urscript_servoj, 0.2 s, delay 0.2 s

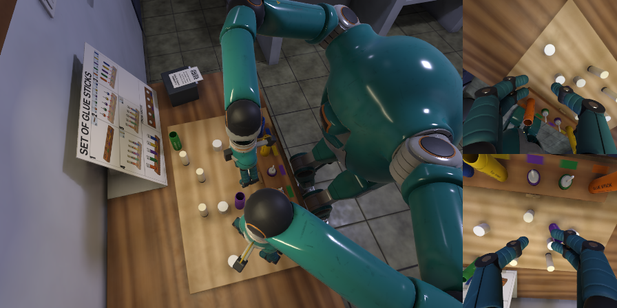R joints 139 28 -89 82 115 -82 -20, 460 103 145, -1 2 -100, -18 98 2, 35, tips 0 -27 145, 12 25 146, -12 26 147. L joints 120 89 -76 109 -72 95 -2, 474 296 172, 0 0 -100, 64 -77 0, 35, tips 0 27 145, 12 -26 146, -12 -25 146. Torso joints 375. Base. Camera 545 392 780, -9 -48 -87, -98 22 -1
servoj([2.4253, 0.4854, -1.5488, 1.4230, 1.9988, -1.4379, -0.3417]) # right
rq_move(183) # right
set_thumb([0.000, -0.027, 0.145]) # right
set_index([0.012, 0.025, 0.146]) # right
set_middle([-0.012, 0.026, 0.147]) # right
servoj([2.1029, 1.5528, -1.3216, 1.8985, -1.2584, 1.6646, -0.0324]) # left
rq_move(184) # left
set_thumb([0.000, 0.027, 0.145]) # left
set_index([0.012, -0.026, 0.146]) # left
set_middle([-0.012, -0.025, 0.146]) # left
set_torso([0.375])
set_base([0.000, 0.000, 0.0000])

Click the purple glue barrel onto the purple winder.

servoj([2.3370, 0.6501, -1.5775, 1.3640, 1.9496, -1.4699, -0.5747]) # right
rq_move(182) # right
set_index([0.012, 0.026, 0.146]) # right
set_middle([-0.012, 0.026, 0.146]) # right
servoj([2.0993, 1.3375, -1.3322, 1.9399, -1.2993, 1.5978, 0.2077]) # left
rq_move(183) # left
set_thumb([0.000, 0.028, 0.145]) # left
set_middle([-0.012, -0.026, 0.146]) # left
set_base([0.000, 0.000, -0.0001])
